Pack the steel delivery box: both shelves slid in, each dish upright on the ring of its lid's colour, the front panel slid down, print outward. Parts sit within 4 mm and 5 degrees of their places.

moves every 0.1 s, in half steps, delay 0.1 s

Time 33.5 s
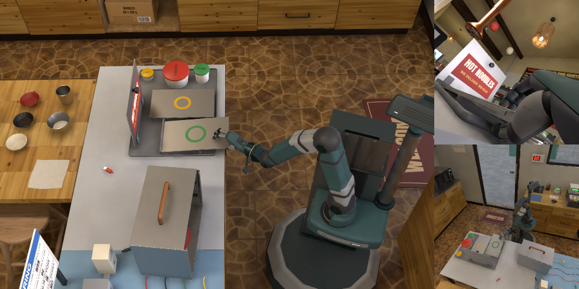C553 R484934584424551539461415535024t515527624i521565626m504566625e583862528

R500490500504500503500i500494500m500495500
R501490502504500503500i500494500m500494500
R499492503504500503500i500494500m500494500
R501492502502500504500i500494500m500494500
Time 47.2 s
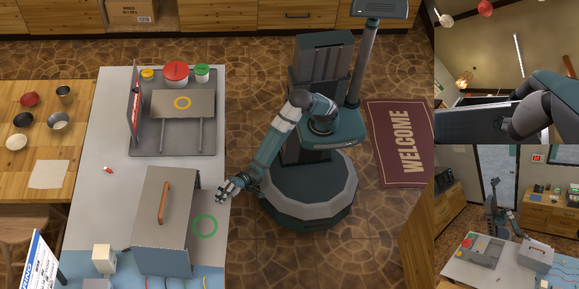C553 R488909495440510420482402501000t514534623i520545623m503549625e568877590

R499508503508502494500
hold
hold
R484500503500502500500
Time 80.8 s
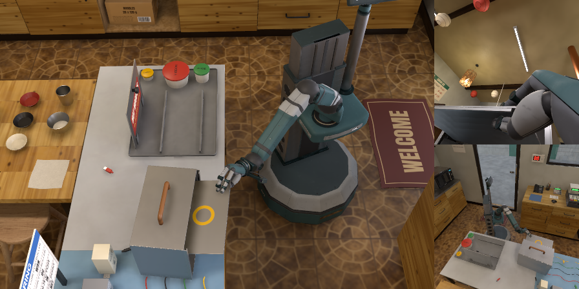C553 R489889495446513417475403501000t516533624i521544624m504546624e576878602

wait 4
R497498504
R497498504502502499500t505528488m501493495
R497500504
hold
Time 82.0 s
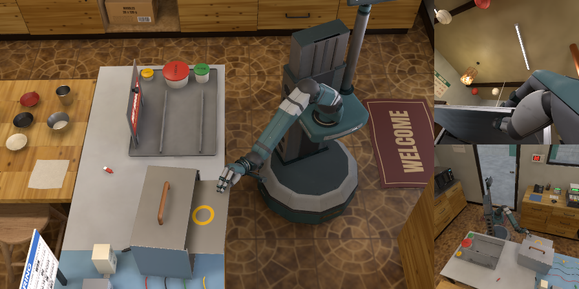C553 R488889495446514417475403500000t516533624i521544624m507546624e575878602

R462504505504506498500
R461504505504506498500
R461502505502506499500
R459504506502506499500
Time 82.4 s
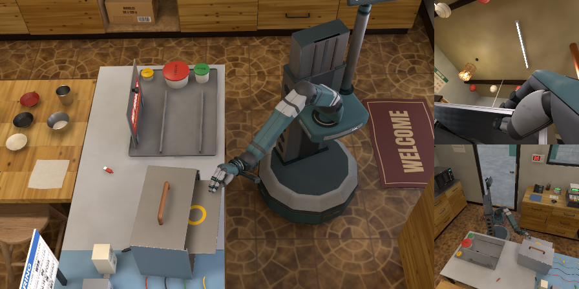C553 R479890496443517420474403499000t516533624i521544623m507547624e572881601

R460506508502506499500
R461508507503506501500
R469512506504506503500
R476516505504506503500
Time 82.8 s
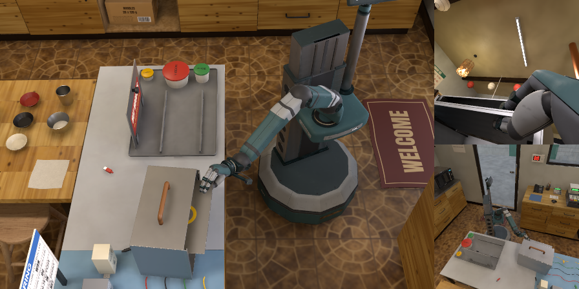C553 R472892497439518423475403498000t516533624i521544623m508547624e568885600

R486512504
hold
hold
R495500504t506528489i497482490m497491495
hold
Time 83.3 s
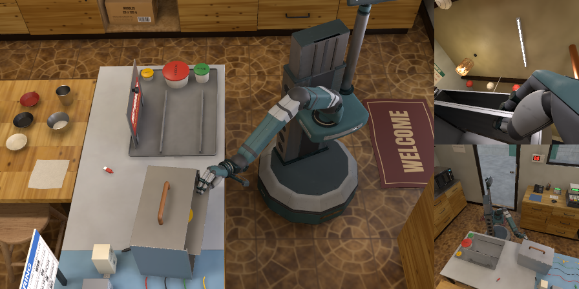C553 R470893497438517423476403497000t516533624i521544623m508547624e567886599

R497500504t503514496i499491496m498494497
Rt499500500i499500500m500500499
Rt500498500i501502501m501502500
Rt500497499i502504501m502505500
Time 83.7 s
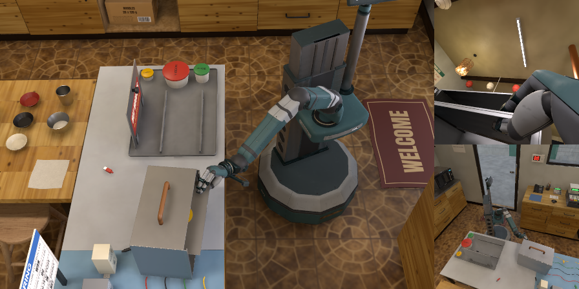C553 R470893497438517423476403497001t515530625i520545624m508548624e567886599

Rt501492500i501514501m502513502
Rt500490500i501524501m499512501
Rt500495500i501520500m497512500
R502500499t499502500i501511500m497507500
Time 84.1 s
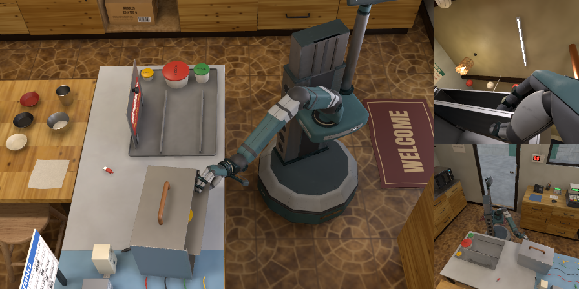C553 R470894497438518424475403497026t515522624i521564625m507562625e567886600

Rm497504500
Rt500504500
Rm498501500
hold
R502500499500500500500m500501500
hold
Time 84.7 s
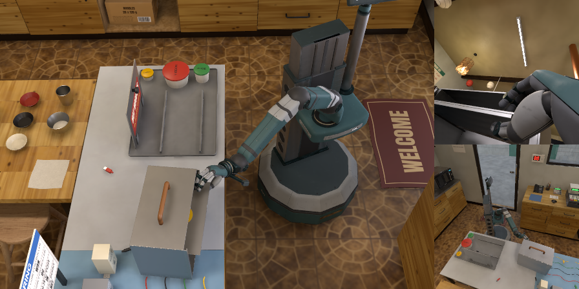C553 R470894497438518423475403497025t515527624i522567625m504566625e567886599

R504502498503500501500
hold
R507502497502500499500
R520502495502498499500
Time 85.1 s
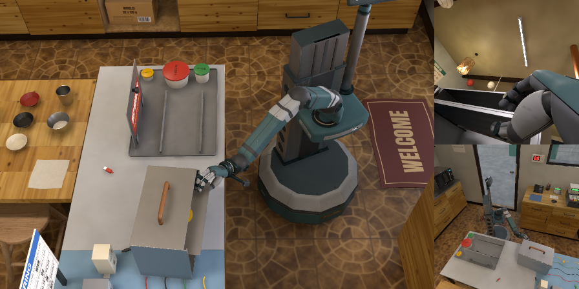C553 R471894497438519424475403496025t515527624i522567625m504567625e567885600

R539500493503496501500
R554498488503494501500
R559502481504492500500
R555504472504492500500
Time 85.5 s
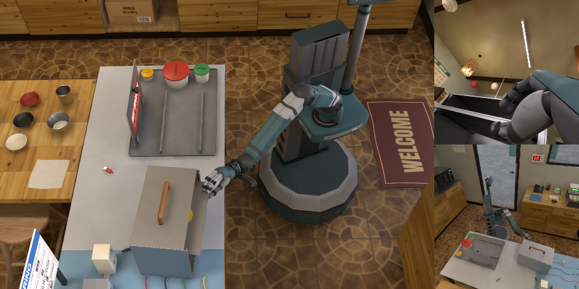C553 R481894494441521422476403493025t515527624i522567625m504567625e572881600

R539510457505494502500
R516516437506496504500
R499522423505496506500
R494524417506498508500
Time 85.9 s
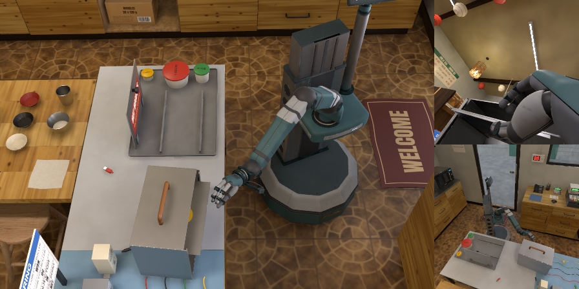C553 R486898482443522421479403488025t515527624i522567625m504567625e572887594

R486520434506500508500
R475512461
R464504486501504502500
R460502499
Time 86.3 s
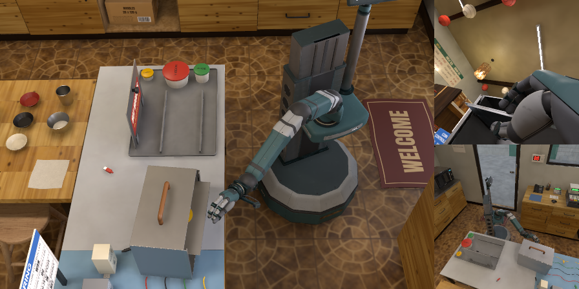C553 R480901472442523422482403485025t515527624i522567625m504567625e567898587

R460500504500504500500
R459500506500504500500
R459500506500504500500
R461500505498504501500
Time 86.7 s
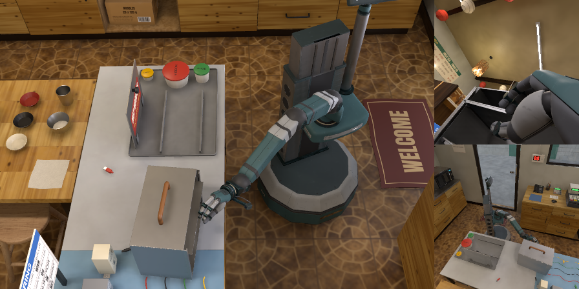C553 R472900473439523424482403485025t515527624i522567625m505566625e563904586

R470500503m499501501
R486500502500502500500
hold
hold
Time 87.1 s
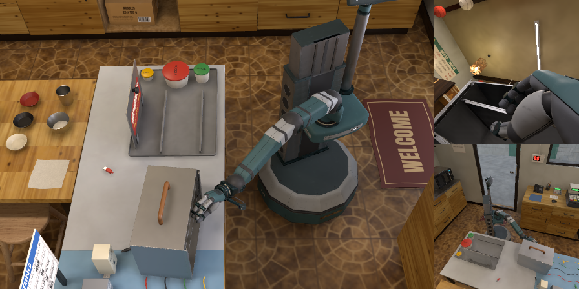C553 R468901473438523425482403486025t515527624i522567625m504567626e561908585

hold
R528494507503498496500t500487500i499512500m500514500
R558486515505496496500t500475500i499524500m500526499
R577478527506494493500t500468500i500529501m500530500
R573486538504494489500t500477500m500522499
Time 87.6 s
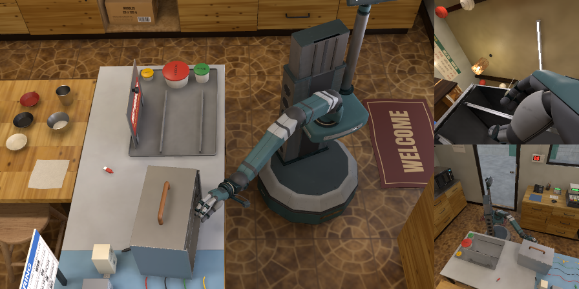C553 R476899476440525424480403484060t515510625i521584626m504586626e567894590

R557494559499494483500i500512499m500511499
R535502579492496479500
R515508597489500477500t500499500
R506512606485502474500i500501500
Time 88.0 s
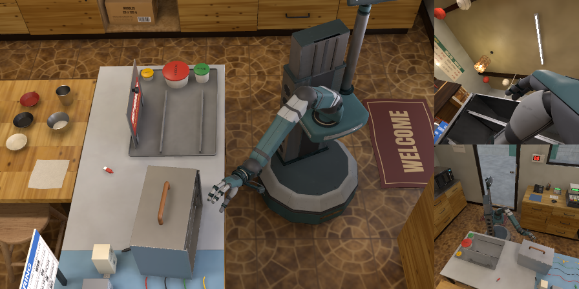C553 R487898490446530421469406486094t515493624i521601625m504602625e575878602

R502512612484502472500
R500514611484504472500
R496512613484506472500
R494512613483506473500
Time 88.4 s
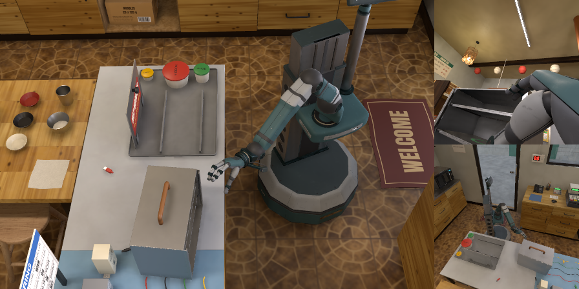C553 R487901513451530418451413497095t515492624i521602625m504602625e581868615

R494512613483508473500
R494512613483508473500
R494512613482510475500
R492512614482512475500
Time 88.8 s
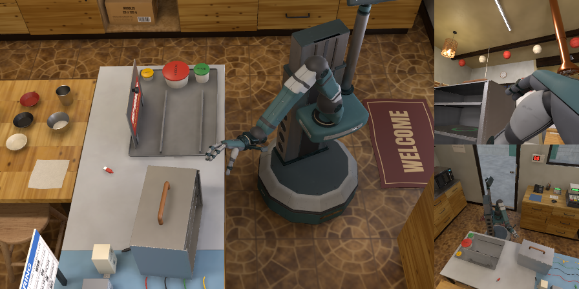C553 R487903537452529417435425511095t515492624i521602625m504602625e588863626

R491512615481512474500
R491510615481514474500
R490510613480516476500
R488510614480516476500
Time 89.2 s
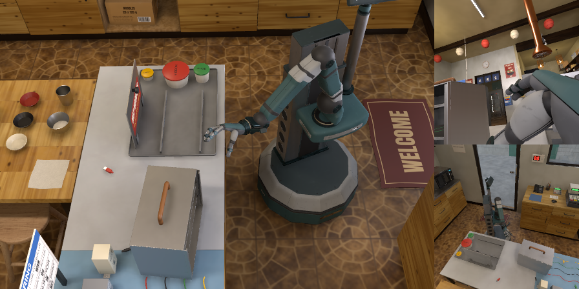C553 R486906561450526418424441528095t515492624i521602625m504602625e595859634

R489510616479518475500
R490508618477520475500
R490508618478522477500
R489510616478522477500
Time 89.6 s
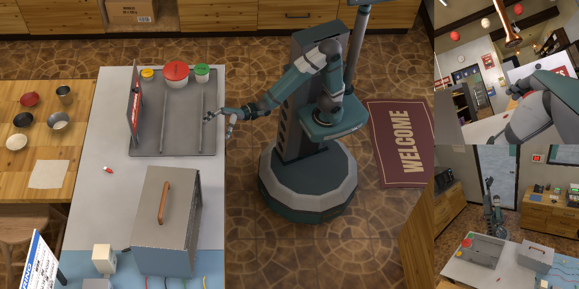C553 R484908585443522421421460546095t515492624i521602625m504602625e603858641

R489510616476524478500
R489508616477524480500
R489508616478526482500
R490508613476526483500
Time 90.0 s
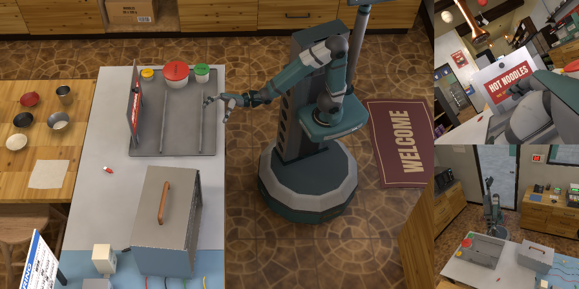C553 R482909608434518427425482564095t515492624i521602625m504602625e609857643

R491508602477524484500
R492506586481520487500
R494502554489512492500
R498500523
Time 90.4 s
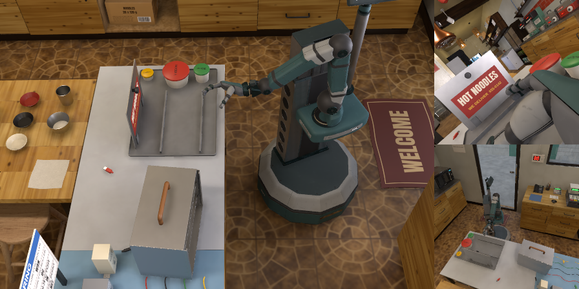C553 R480911627425515435435500576095t515492624i521602625m504602625e611857644

R500500509
hold
hold
R498500501500500500500
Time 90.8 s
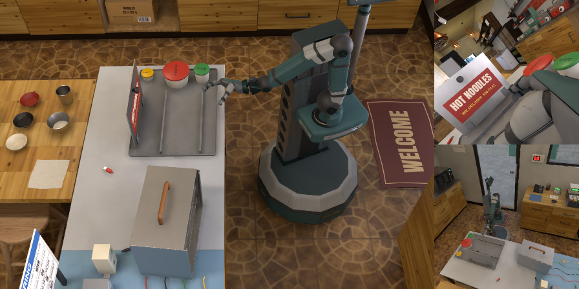C553 R480911629424515436436500576095t515492624i521602625m504602625e612857644

B501500496
B503500486
B506500471
R501500502 B508500458
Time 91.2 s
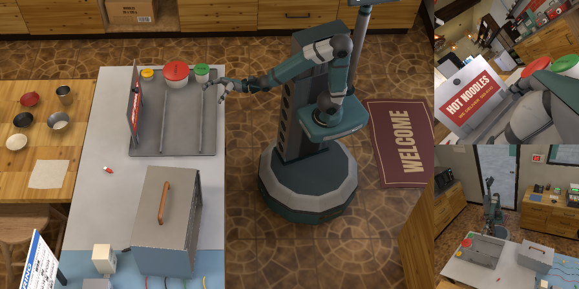C553 R479911634421515440439500579095t515492624i521602625m504602625e611857643

B511499447
B513499439
R500500500 B514499434
R501500502500500500500 B514499432
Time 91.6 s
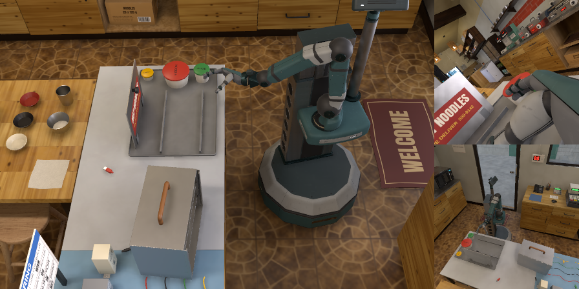C553 R478911653412515456455500589095t515492624i521602625m504602625e610857637

B513499432
B512499437
R498500501 B511499444
B509499455
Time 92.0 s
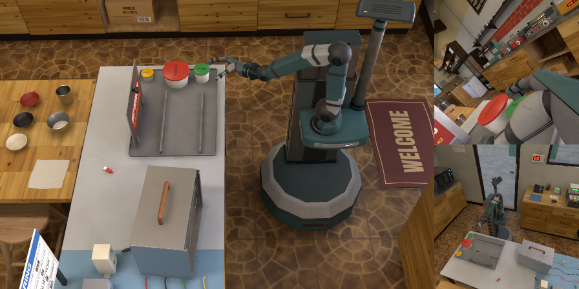C553 R481911672405515473473500596095t515492624i521602625m504602625e608857631

B506500468
R500500500 B502500483
hold
R499500498
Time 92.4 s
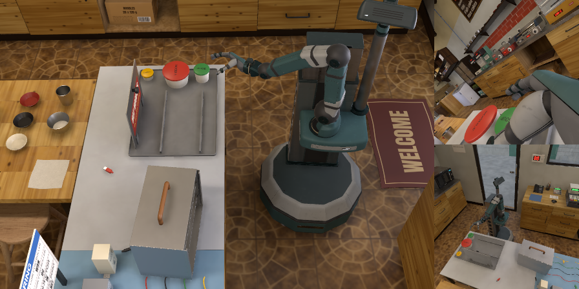C553 R483911677404515478478500598095t515492624i521602625m504602625e607857630

hold
hold
hold
hold
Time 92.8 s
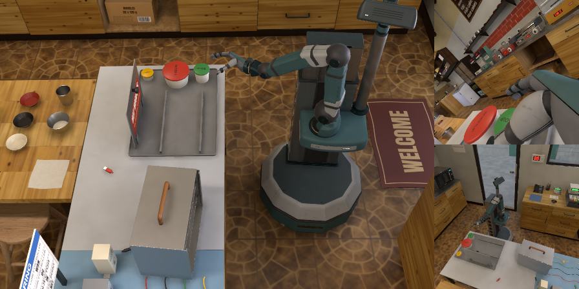C553 R483911678403515479478500598095t515492624i521602625m504602625e607857630

hold
R501502497500500500500
R503518483498498501500
R504538476497496504500
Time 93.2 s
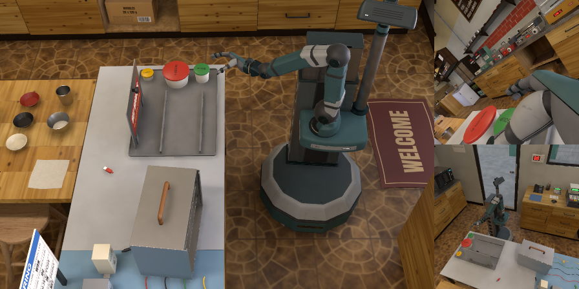C553 R483912676404515478478501597095t515492624i521602625m504602625e606857630

R500556500501500502500
R492566530504504498500
R475566545501506497500
R458558547499504498500
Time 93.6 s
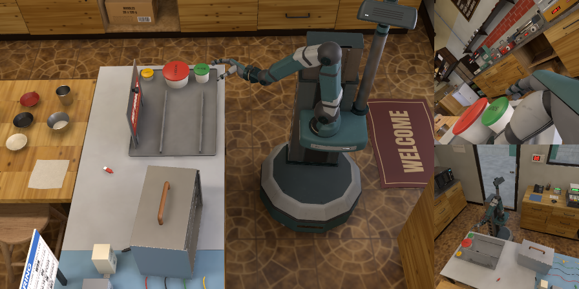C553 R481925680403515480480500598095t515492624i521602625m504602625e594858636

R446546537
R444532522
R451518508500498500500
R460510499500496500500
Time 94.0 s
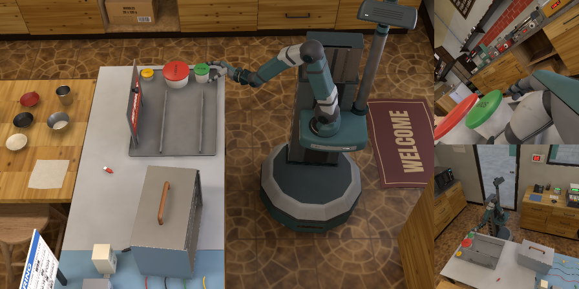C553 R469933685403516480479500598095t515492624i521602625m504602625e580862642

R478502495
hold
R500498500
hold
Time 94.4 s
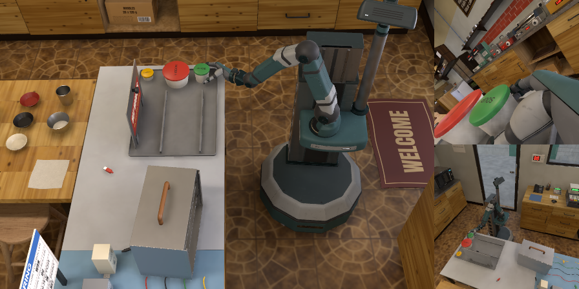C553 R466933685404515478478500598095t515492624i521602625m504602625e578863643

hold
hold
hold
R501500497
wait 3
Rt500504500i500495500m501494500
hold
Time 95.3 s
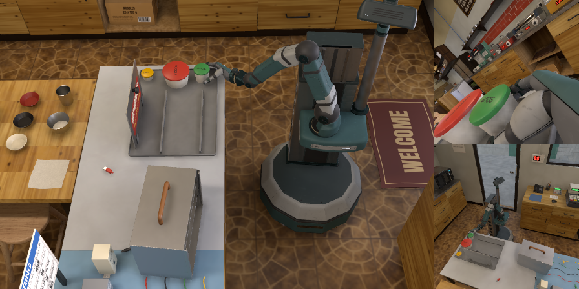C553 R467933684404515478478500598094t515492624i521601625m504602625e578863643

Rt500504500i500496500m500494501
Rt500504500i500496500m500494501
Rt500504500i500495500m500495500
Rt500504500m500495500
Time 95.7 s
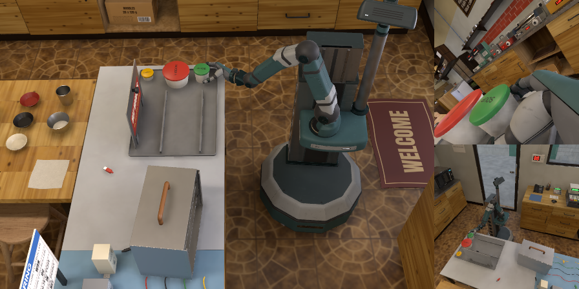C553 R467933684404515478478500598080t515498625i521594626m504593626e578863643

Rt500504500i500496500m500495500
Rt500504500i500495500m500495500
Rt500504500m500495500
Rt500504500i500495500m500495500
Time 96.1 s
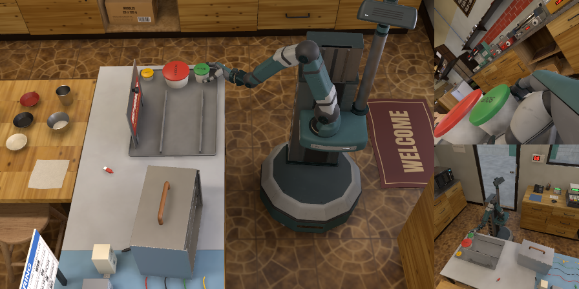C553 R467933684404515478478500598070t515503625i521588625m504587625e578863643

Rt500504500i500495500m499500500
Rt500504500i500495500m500501500
Rt500504500i501500500
Ri500497500m500497500
Rt500511500i500492500m500494500
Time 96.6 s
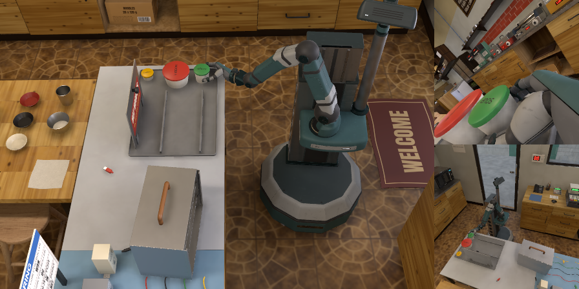C553 R467933684404515478478500598063t515507625i521585625m504586625e578863643

Rt501519499i499486499m500492499
Rt501521498i499486499
Rt501522497i500485498m500492498
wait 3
R502480499
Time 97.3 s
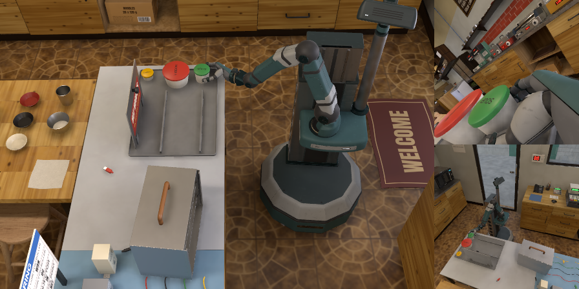C553 R467933684404515478478501598060t515508624i521583625m504583625e578863643

R504460498
R509448496
R514446491500500500500
R522446467500496500500
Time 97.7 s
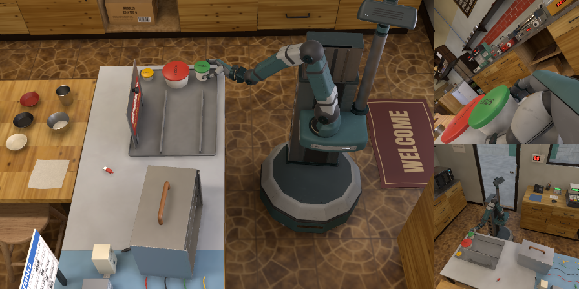C553 R468925684404515478478501598060t514508624i521583625m504583625e586860639

R527448441500492500500t504522498i499486499m500493499
R527460421500488500500
R522474407500484500500
R522482401500482500500
